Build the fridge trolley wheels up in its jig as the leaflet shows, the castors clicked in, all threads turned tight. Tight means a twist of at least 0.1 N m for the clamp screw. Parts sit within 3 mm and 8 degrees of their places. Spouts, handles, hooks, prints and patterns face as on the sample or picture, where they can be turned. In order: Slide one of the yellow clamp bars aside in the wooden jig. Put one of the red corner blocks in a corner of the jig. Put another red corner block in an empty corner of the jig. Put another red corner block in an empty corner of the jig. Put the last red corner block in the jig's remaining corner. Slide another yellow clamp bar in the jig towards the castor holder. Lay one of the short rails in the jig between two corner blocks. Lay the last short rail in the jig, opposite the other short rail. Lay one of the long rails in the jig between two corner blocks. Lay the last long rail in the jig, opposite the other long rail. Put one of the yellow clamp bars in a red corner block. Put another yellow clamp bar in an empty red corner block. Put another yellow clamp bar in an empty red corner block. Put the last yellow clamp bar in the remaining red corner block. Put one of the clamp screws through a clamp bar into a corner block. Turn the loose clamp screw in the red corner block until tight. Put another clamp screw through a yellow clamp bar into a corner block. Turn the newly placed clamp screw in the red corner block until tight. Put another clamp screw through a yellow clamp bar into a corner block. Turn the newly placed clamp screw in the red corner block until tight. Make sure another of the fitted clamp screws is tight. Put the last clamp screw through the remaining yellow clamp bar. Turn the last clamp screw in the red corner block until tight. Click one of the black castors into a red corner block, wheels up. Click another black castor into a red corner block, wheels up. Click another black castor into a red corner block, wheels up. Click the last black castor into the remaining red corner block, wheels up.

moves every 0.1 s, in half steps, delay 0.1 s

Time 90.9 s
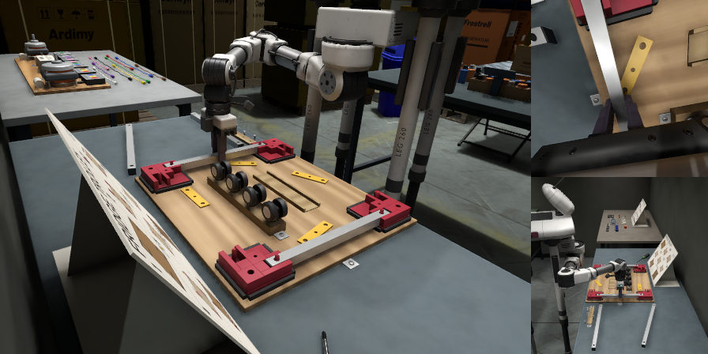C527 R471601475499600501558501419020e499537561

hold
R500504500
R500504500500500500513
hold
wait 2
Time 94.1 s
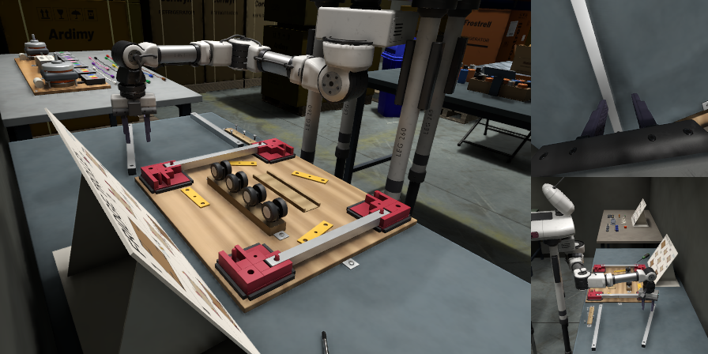C527 R411596491499600501594500533043e483543546

R450532564
R468536542
R484536520
R495532505
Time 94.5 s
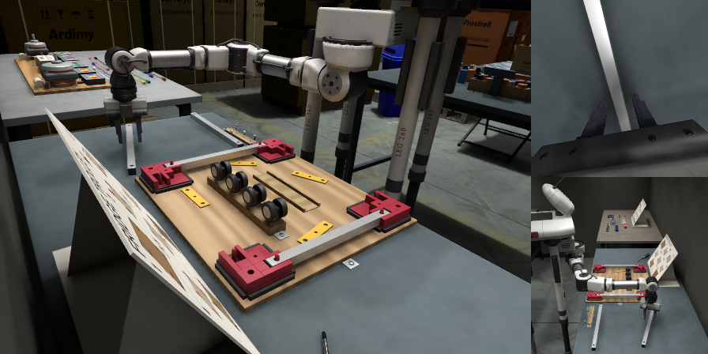C527 R402603502500600500594500533043e482546545

R500520500
hold
hold
R500498500500500500460
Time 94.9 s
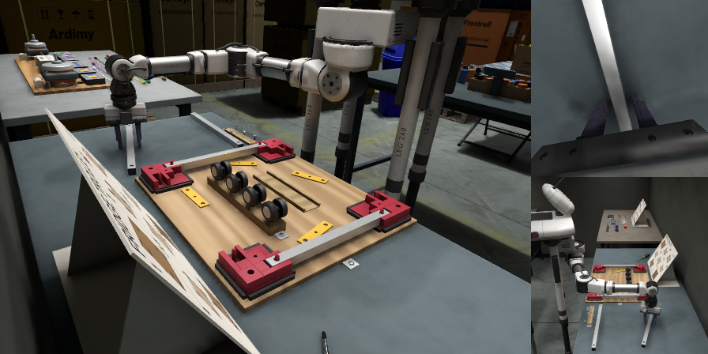C527 R402607502499600501594500533043e482547545

R500500500500500500460
R500500500500500500460
R500500500500500500461
hold
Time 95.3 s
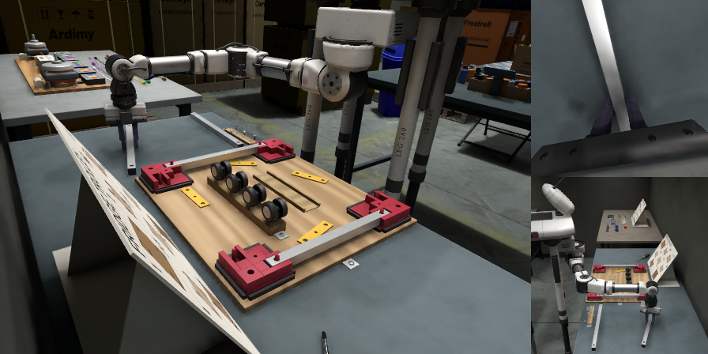C527 R402607502499600501594500533020e482547545

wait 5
R500484500
R503464495
R515442474
R528430449
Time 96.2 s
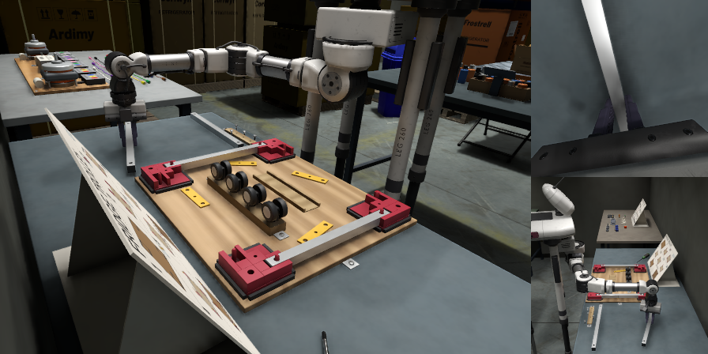C527 R403602501499600501594500533020e482544545

R541438422
R549456406500498498500
R554476397e485494479
R558488396500498500500
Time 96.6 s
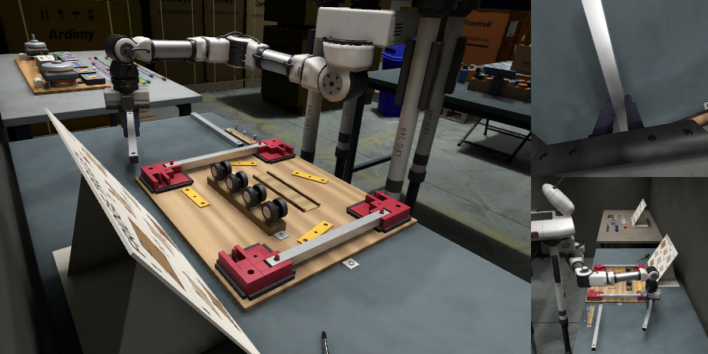C527 R412590484499600501594500534020e480539542

R557496394500496500500
R557496392
R557498394498496500500
R557498394498494500500
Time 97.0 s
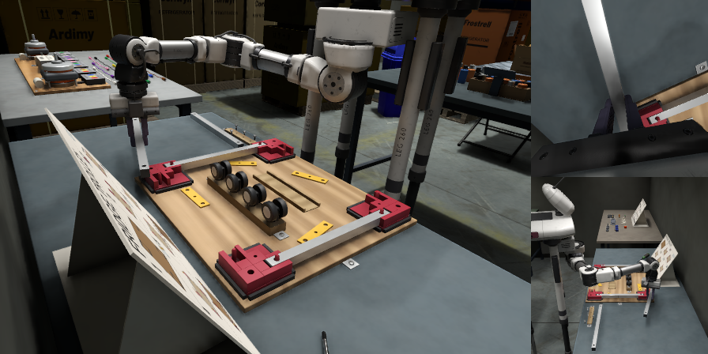C527 R424590461499600501594500535020e476538534

R555498394500492500500
R555500394500492498500
R557500394500492498500
R557498394500492500500
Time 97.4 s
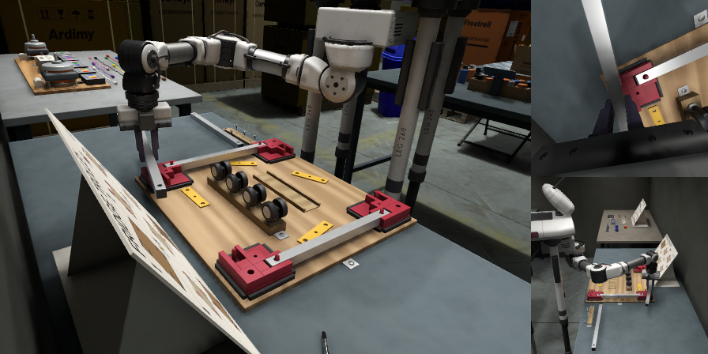C527 R436590439499600500591500540020e470537520

R557498394500490500500
R557498394498490500500
R555500394498490500500
R555498394500490500500
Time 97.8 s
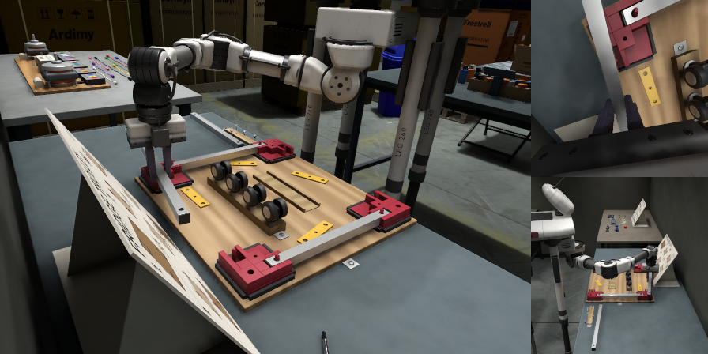C527 R449590416499600500589501547020e465536502

R557498394500488500500e491504402
R558498396498488500500
R551500405498490500500
R546500417500490500500
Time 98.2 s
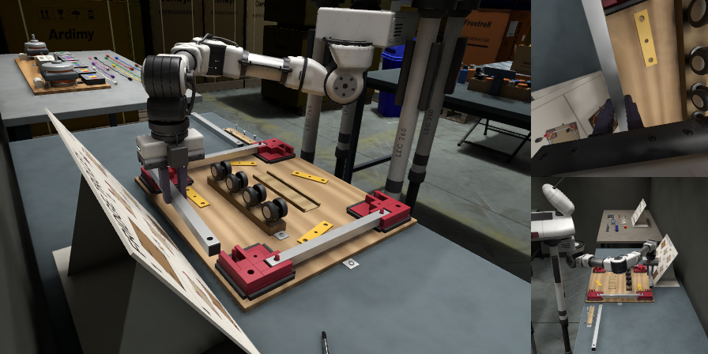C527 R461590393499600500584501554020e465536482

R535498433500492500500
R525498452
R513498475498498500500
hold
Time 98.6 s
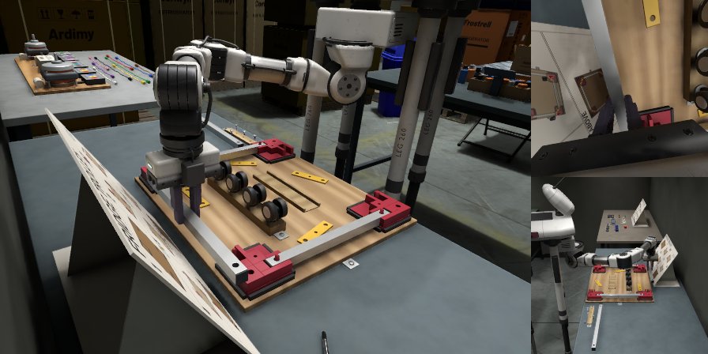C527 R468590381499600500582501557020e466536471

hold
hold
hold
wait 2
R499498513
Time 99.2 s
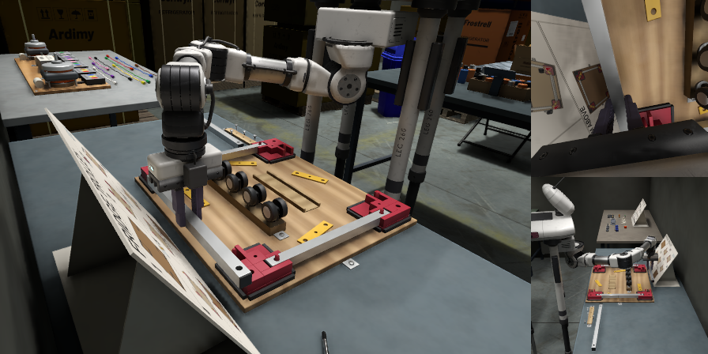C527 R468590380499600500582501558020e466536471

R496498529
R491496555
R489498574
R489502582
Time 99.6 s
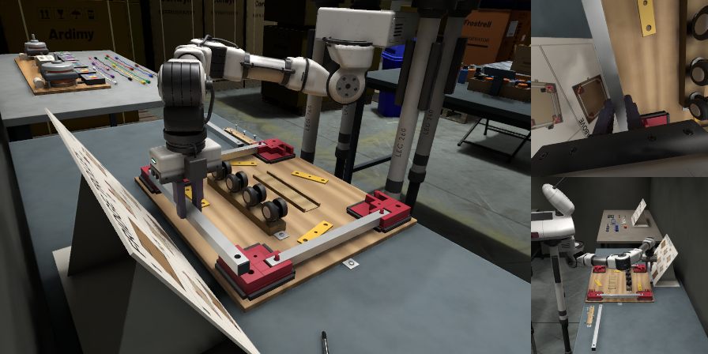C527 R466590391499600499582501558020e465536482

R490504576
R492508551
R497510525
R500512508
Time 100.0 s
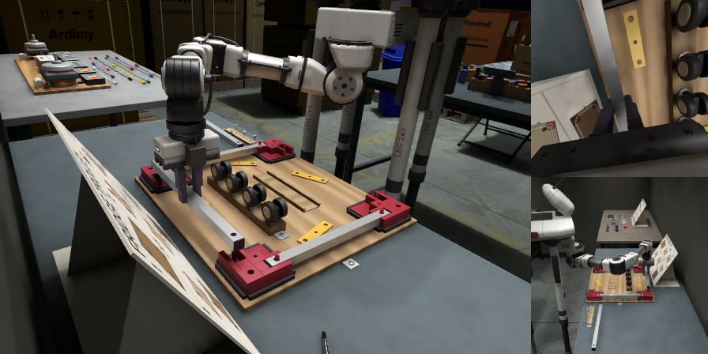C527 R465591402499600499582501558020e464537493

R500508502
R500506500
R500506500
R500510500
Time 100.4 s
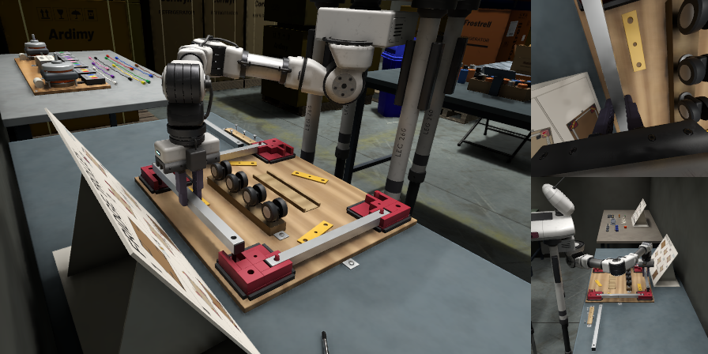C527 R465593402499600500582501558020e464538493

R500512500
R500516500
R500518500
R500518500
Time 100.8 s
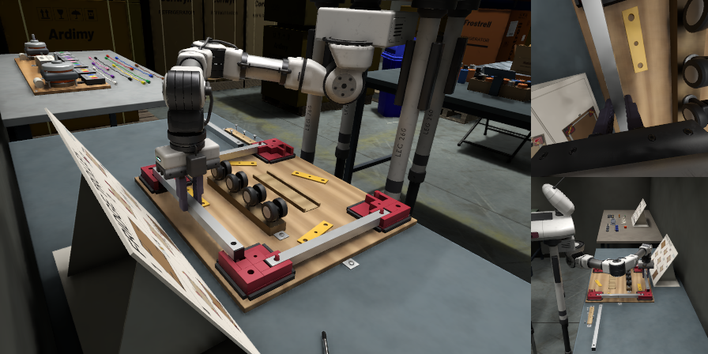C527 R465597402499600499582501558020e464540493

R500516500
hold
hold
hold
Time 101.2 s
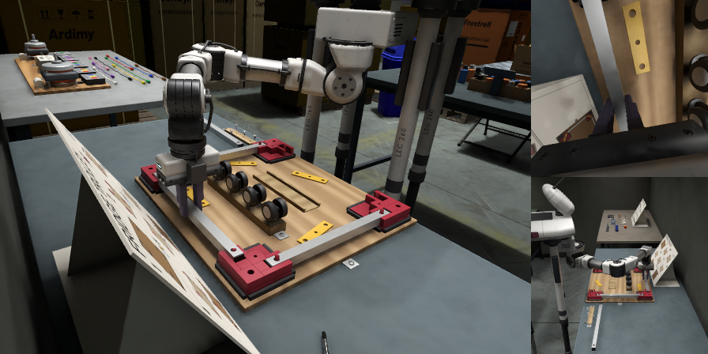C527 R465599402499600500582501558020e464541493

R500498500
hold
R500504500
R500508500
R500510500
R500508500
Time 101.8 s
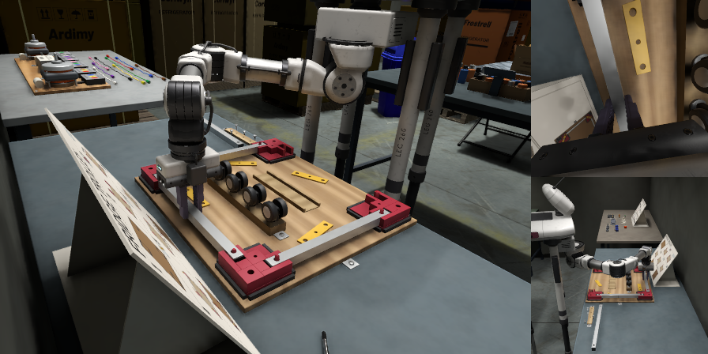C527 R465601402499600500582501558020e464541493

hold
R500504500
hold
hold
R500506500500500500513
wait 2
R500504500
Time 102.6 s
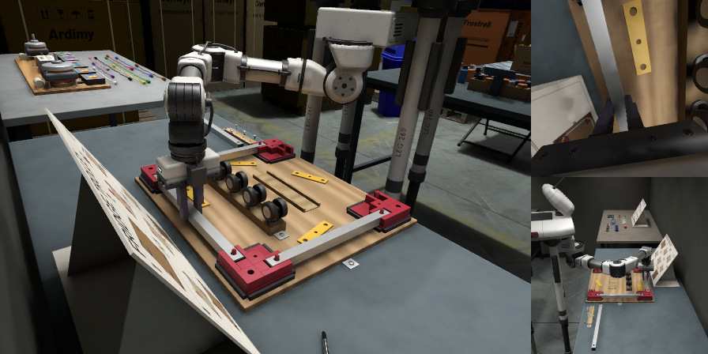C527 R465602402499600500582501558032e464542493

hold
hold
R500492500
R500482500
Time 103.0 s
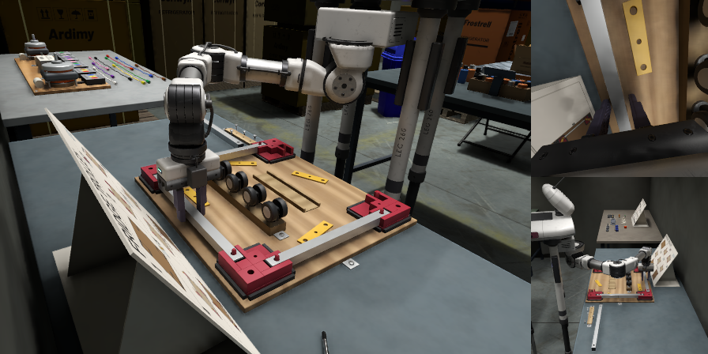C527 R465601402499600500582501558033e464541493

R500464500500500500510
R500448500
R500432500
R500420500
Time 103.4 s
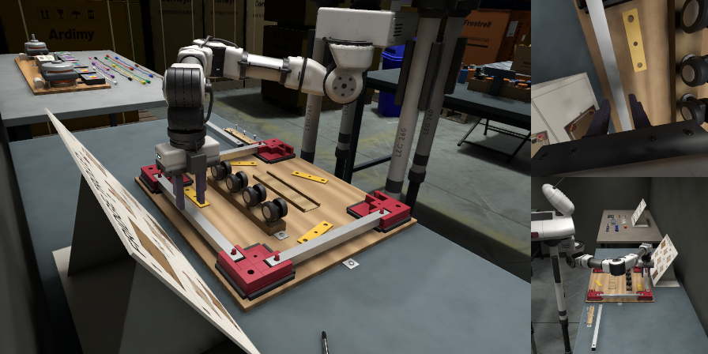C527 R465591402499600500582501558043e464536493

R500426500e504472499
R500448500
R500474500
R500490500
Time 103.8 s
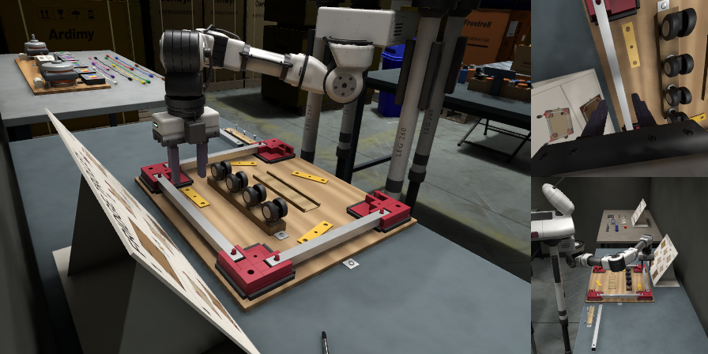C527 R465579403499600500582501558043e465531493

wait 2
R500500500
B497500497
B490499487
B479497473
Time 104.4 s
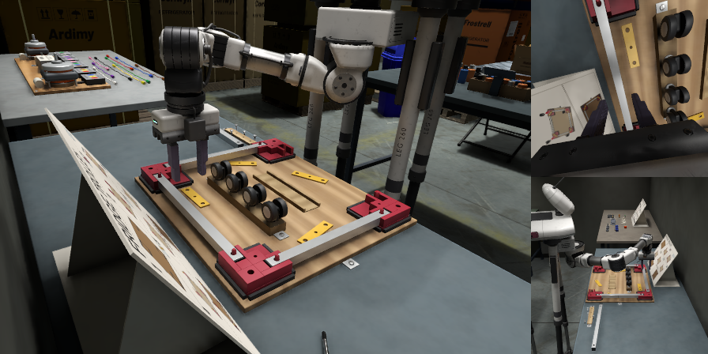C527 R464579404499600500582501557043e466531496

B468496459
B458495447
B451495438
B446495432
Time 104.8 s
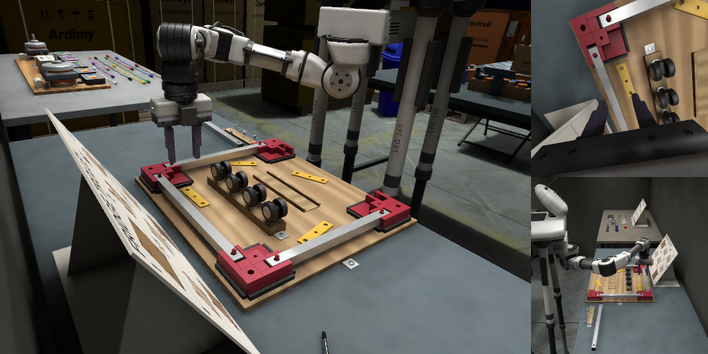C527 R456579434499600500589501546043e470531528

B444495428
B444495427
B446495430
B450495436
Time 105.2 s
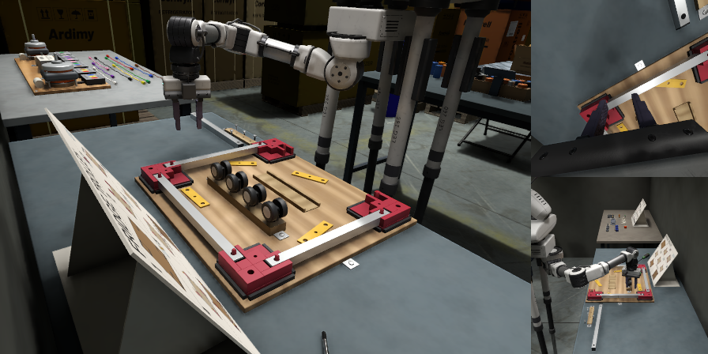C527 R452579484499600500596501526043e486531574

B456496444
B465497455
B475497468
B487498482
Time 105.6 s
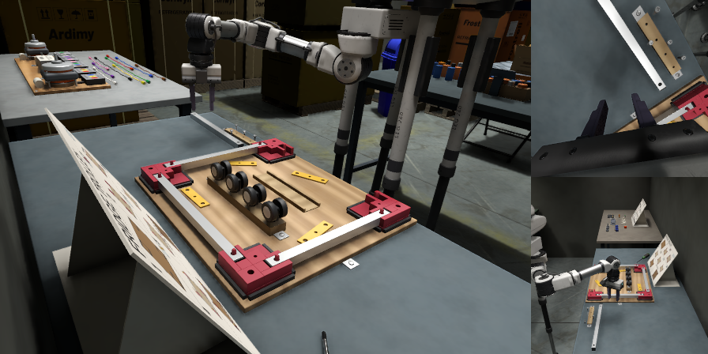C527 R457578521499600500599501511043e501531601

hold
hold
hold
hold
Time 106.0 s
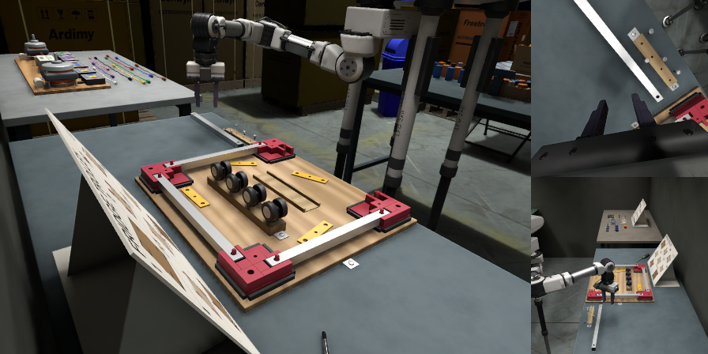C527 R457579525499600501600501509043e502531603

hold
hold
R502508500500494500500
R508518500500484500500
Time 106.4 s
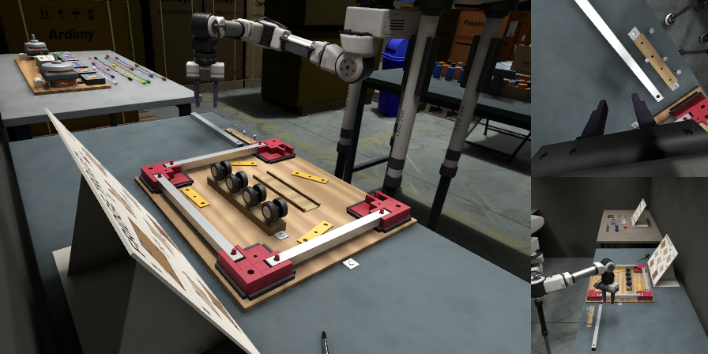C527 R457579525499600501600501510043e502531603

R515536503500470500500
R519550504500458500500
R521558504500452500500
R521556504500452500500
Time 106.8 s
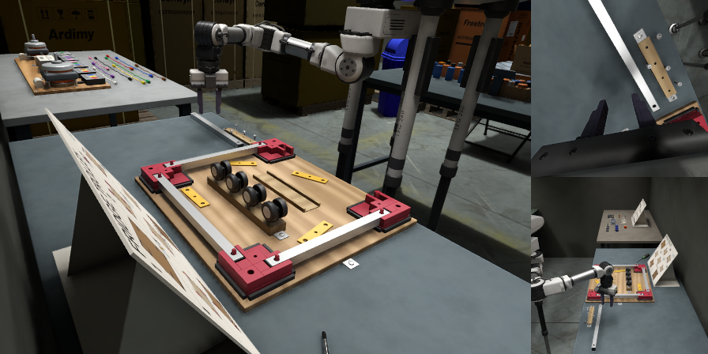C527 R460587526499600501594501533043e503537606

R517542503500464500500
R511526502500478500500
R504512501500490500500
hold
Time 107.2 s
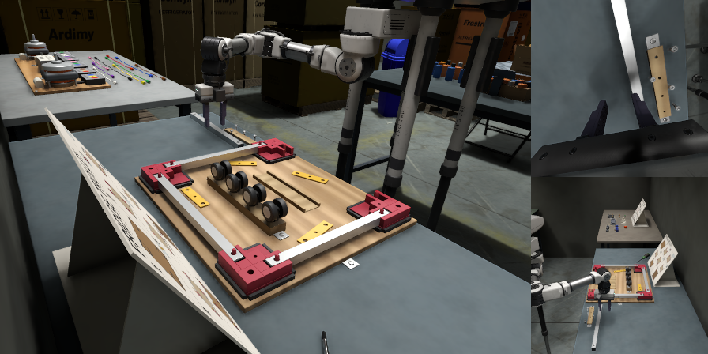C527 R463595526499600500584501554043e504541607

hold
hold
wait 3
R498504519500500500491
R494508540
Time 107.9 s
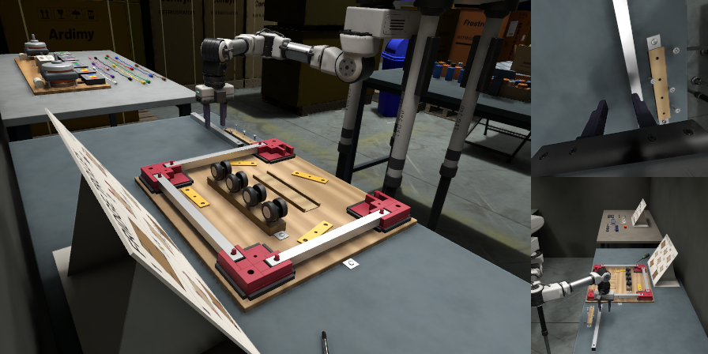C527 R463596528499600501584501555043e504541608

R489516572
R487522593
R489530582
R493536553
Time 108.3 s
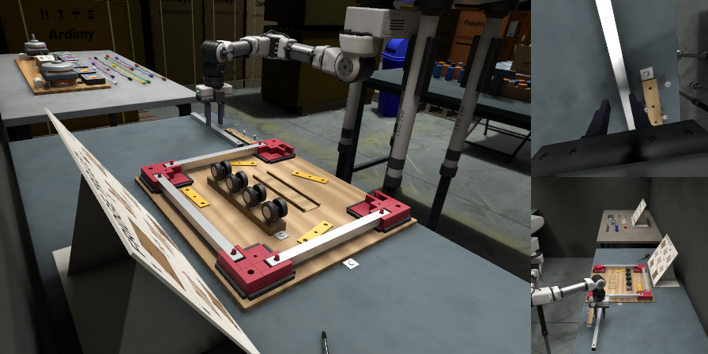C527 R460600544499600500584501555034e513544619

R495536526
R498532509502500500467
R500518500
hold
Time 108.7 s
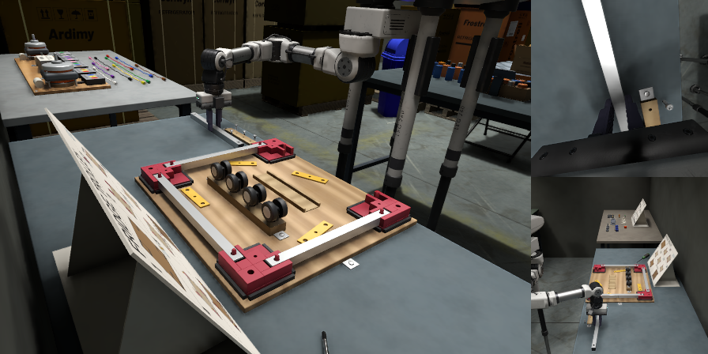C527 R460606548499600501584500555020e514546620

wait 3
R502490500
R505472497
R517442486
R537422472
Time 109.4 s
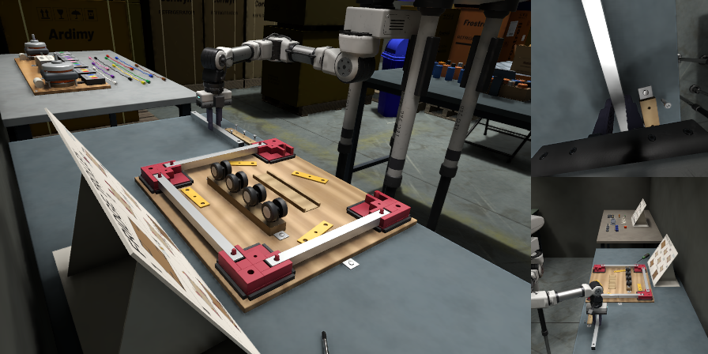C527 R461602547499600501584500555020e514543620

R559430453e497468495
R579450438e489480486
R590472432500498498500e484486481
R593486429e478486474
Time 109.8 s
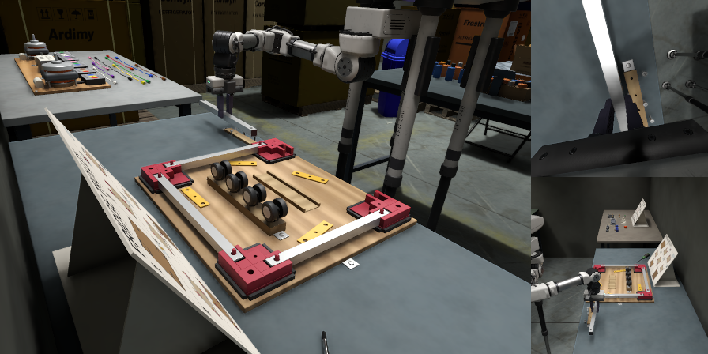C527 R474589536498600501584501555020e512537617

R595492429
R595494427
R595494427
R595494427
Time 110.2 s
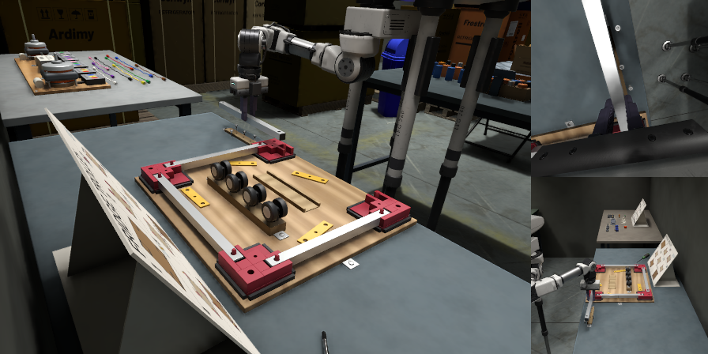C527 R495588521499600501583501555020e506534609

R595494429498498500500
R595494429
R595496427500498498500
R595496427500496498500
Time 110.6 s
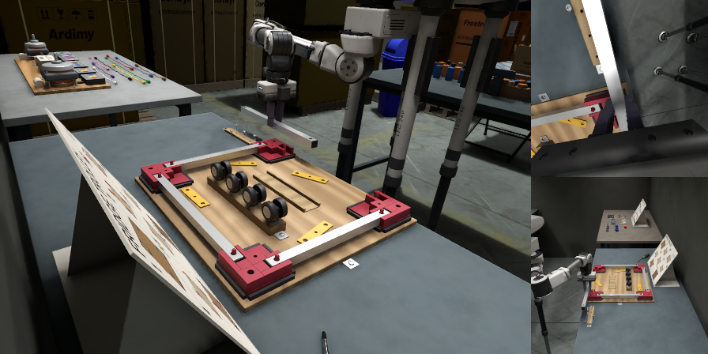C527 R515587506498600500583501556020e497529592

R590500432
R581506438
R558512455
R535514474
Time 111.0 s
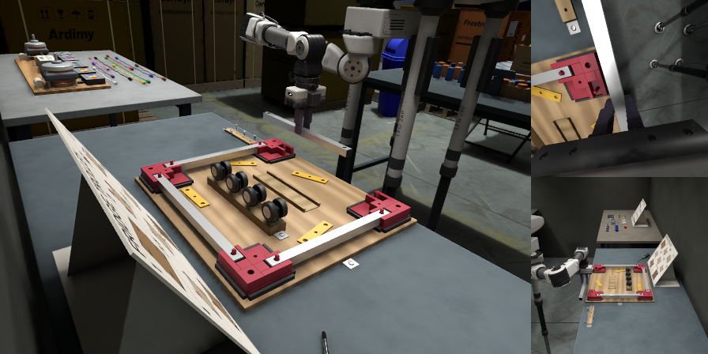C527 R533587492499600500582501557020e492524571

R516510488
hold
hold
hold
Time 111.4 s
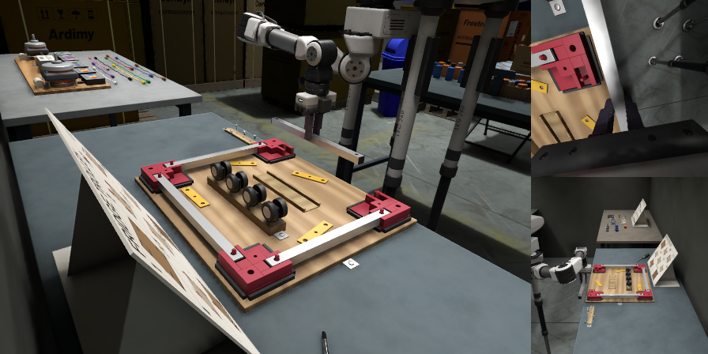C527 R536589490499600500582501557020e491525568

hold
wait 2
R503498483
R506498460500498500500
R511498426
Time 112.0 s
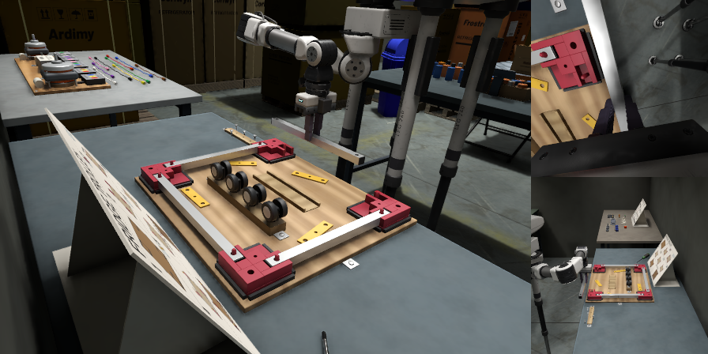C527 R537589486499600500582501558020e491524563

R514496401
R517498388
R517502390
R513506417
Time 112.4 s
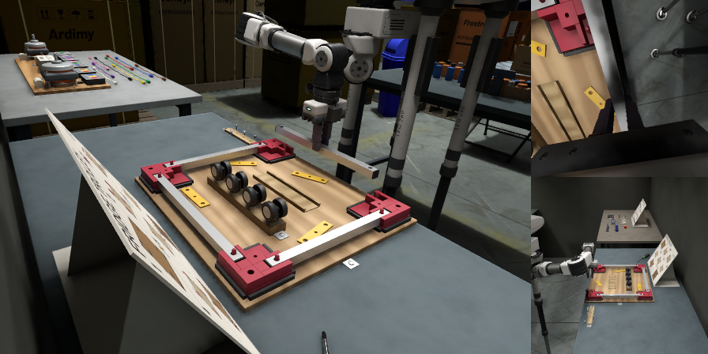C527 R541589464499600500582501558020e492524540

R508510449
R503510477
R500510492
R500508498
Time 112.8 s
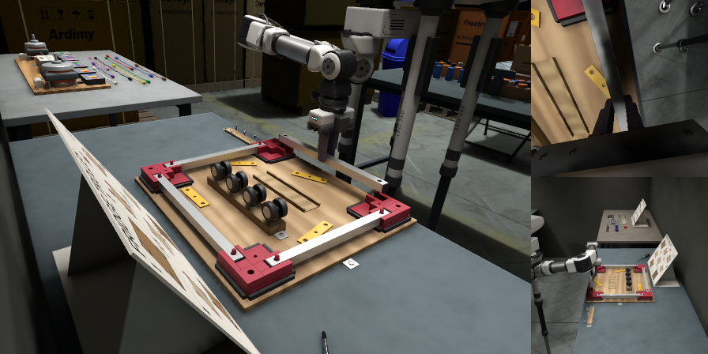C527 R542592457499600500582501558020e493525533

R500506500
R500508502
R500512502
R500518500
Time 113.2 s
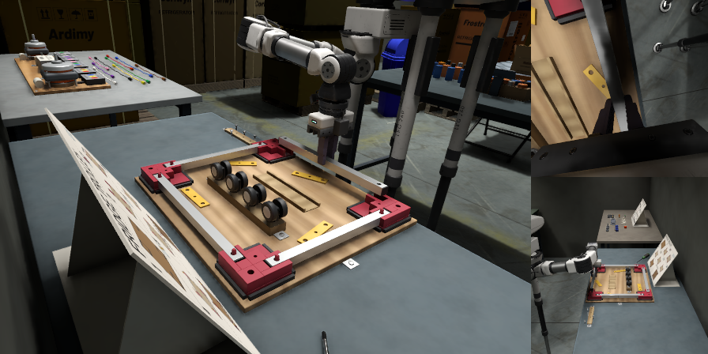C527 R542594457499600499582501558020e493526533

R500520500
R500518500
R500514500
hold
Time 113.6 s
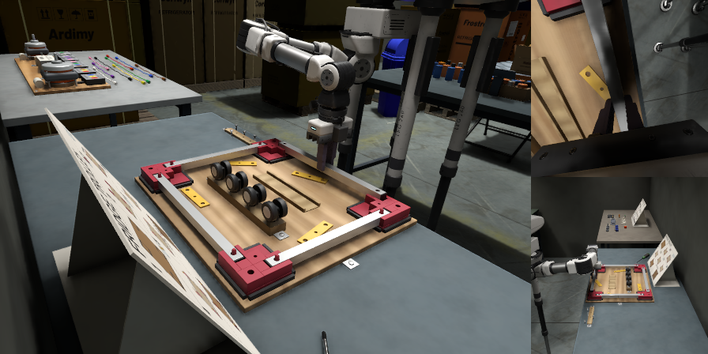C527 R542598457499600500582501558020e493528532

hold
hold
R500504500
R500508500
R500510500
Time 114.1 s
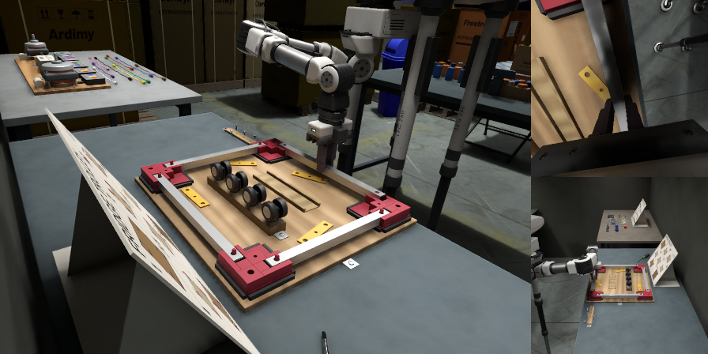C527 R542599457499600500582501558020e493529532

R500508500e498514498
R500506500e498514498
Re498504502
hold
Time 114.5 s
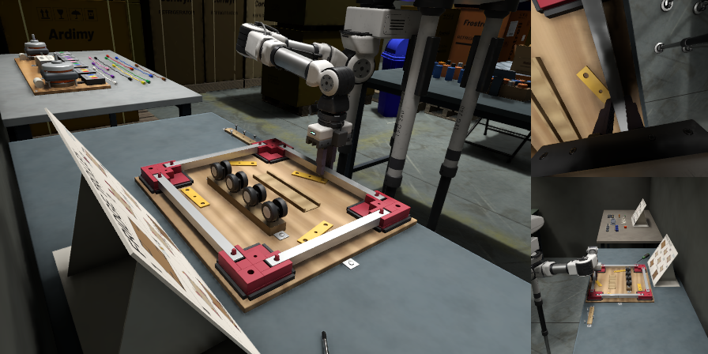C527 R542600457499600500581501558020e493530532

hold
R500504500500500500513
hold
hold
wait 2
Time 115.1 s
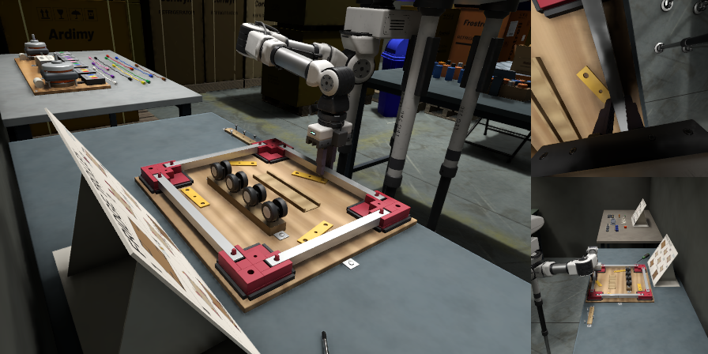C527 R542601457499600500581501558029e493530532

hold
R500498502
R500488500
R498476498500498500505
